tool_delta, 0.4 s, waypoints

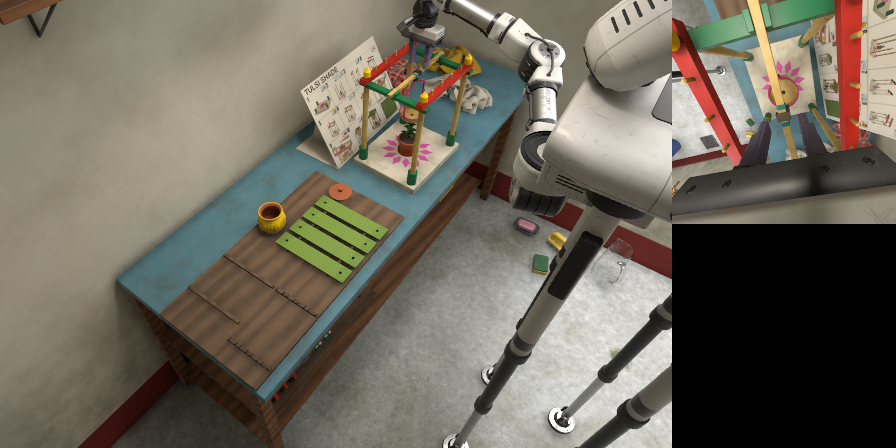R 242 812 1326, -1 100 0, -77 -1 63, 38. Base. Camera 1189, -1 76 65, 100 1 0

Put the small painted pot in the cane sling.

R499499464500500500500 B500500500
